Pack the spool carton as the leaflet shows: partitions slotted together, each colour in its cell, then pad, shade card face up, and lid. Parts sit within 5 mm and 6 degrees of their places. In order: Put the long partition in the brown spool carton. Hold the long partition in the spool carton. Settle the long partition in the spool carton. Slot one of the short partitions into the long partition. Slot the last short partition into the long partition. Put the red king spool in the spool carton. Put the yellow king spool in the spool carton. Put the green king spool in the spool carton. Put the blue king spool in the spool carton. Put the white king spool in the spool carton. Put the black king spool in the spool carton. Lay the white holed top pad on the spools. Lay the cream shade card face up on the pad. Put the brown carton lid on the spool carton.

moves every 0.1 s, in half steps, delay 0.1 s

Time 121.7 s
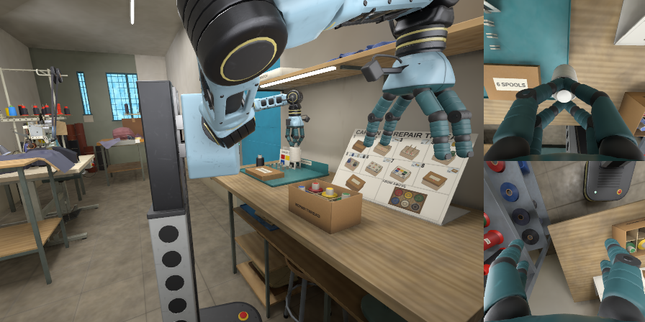C512 R567515340500600500479500598112t519434631i519566631m481566631r481434631e498478313 L562538519501600502545501411000t519503630i519494631m481495631r481505631e496492553

L491498356e564478460
L490500354
L489498356
L488500354
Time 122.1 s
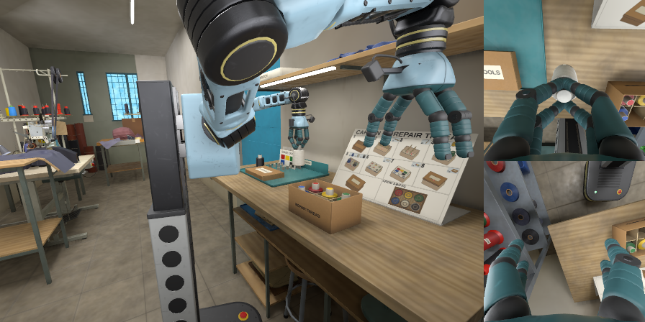C512 R567515340500600500479500598112t519434631i519566631m481566631r481434631e498478313 L561537495501600502545501411000t519503630i519494631m481495631r481505631e507488546

L488502354
L488502354
L489502356e571480409
L489502356
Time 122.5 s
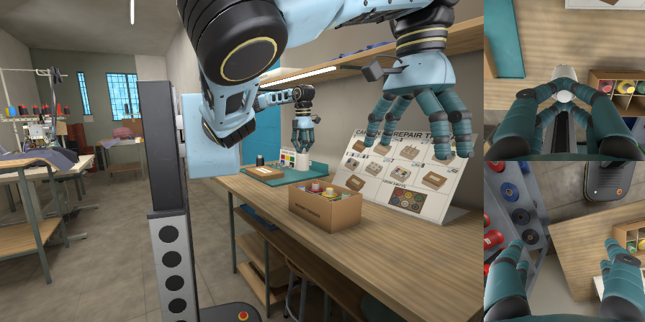C512 R567515340500600500479500598112t519434631i519566631m481566631r481434631e498478313 L560538475501600502545501411000t519503630i519494631m481495631r481505631e516486537

L489502356
L489502356
L489502356
L489502356
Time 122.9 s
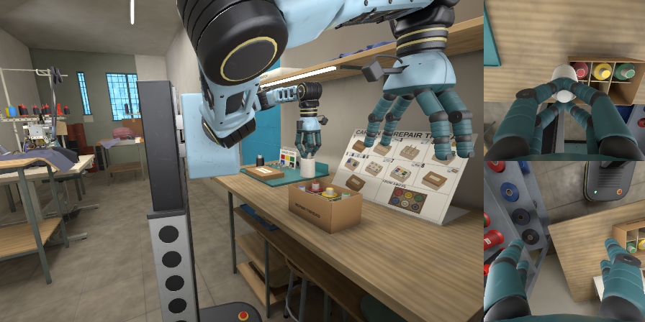C512 R567515340500600500479500598112t519434631i519566631m481566631r481434631e498478313 L558538448500600502545501411000t519503630i519494631m481495631r481505631e529483515

L489502362
L488502385
L490500416
L494500452
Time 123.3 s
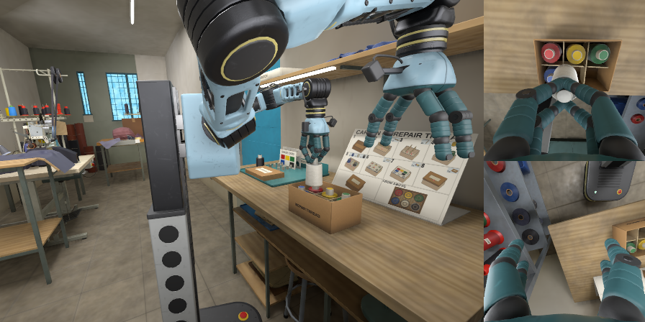C512 R567515340500600500479500598112t519434631i519566631m481566631r481434631e498478313 L557538428500600502545502411000t519503630i519494631m481495631r481505631e532483500

hold
hold
hold
hold
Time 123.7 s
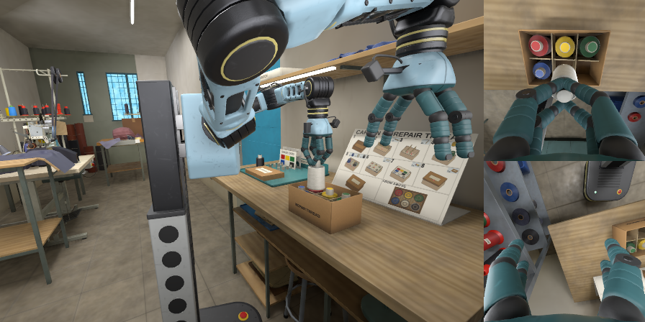C512 R567515340500600500479500598112t519434631i519566631m481566631r481434631e498478313 L557539422500600501545501411000t519503630i519494631m481495631r481505631e533483495

hold
L496500501498500499500
L496504501
L497512503496500499500
